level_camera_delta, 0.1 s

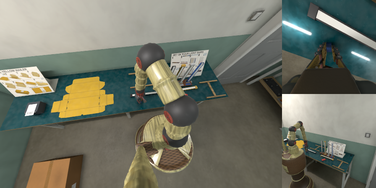R -6 957 374, 0 100 0, 81 0 59, 19. Base. Head -9 64. Camera 1722, 0 90 43, 100 0 0

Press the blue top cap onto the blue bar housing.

R500500500500500500491 B500500500
